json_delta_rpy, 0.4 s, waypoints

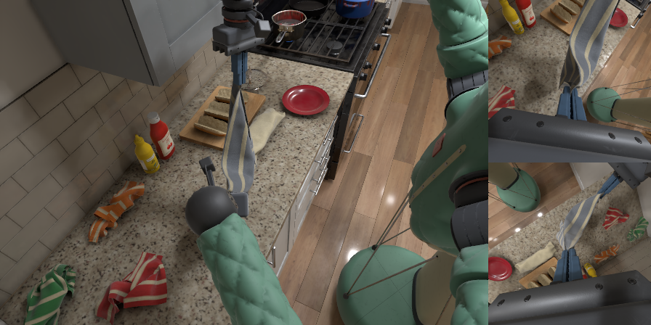R 661 118 936, 3 19 -98, 42 89 18, 2. L 633 331 747, 20 -58 -79, -95 -33 0, 2. Base. Camera 411 681 1366, 27 -58 -76, -94 -33 -8

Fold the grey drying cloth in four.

{"right": {"position": {"x": -8.4, "y": -13.9, "z": -16.6}, "rotation": {"roll": 1.3, "pitch": 4.1, "yaw": -14.9}, "grip": 0.00}, "left": {"position": {"x": 4.4, "y": 20.9, "z": 22.9}, "rotation": {"roll": 6.0, "pitch": 0.7, "yaw": -5.5}, "grip": 0.00}, "base": {"forward": -0.1, "left": -0.8, "turn_left": 0.0}}
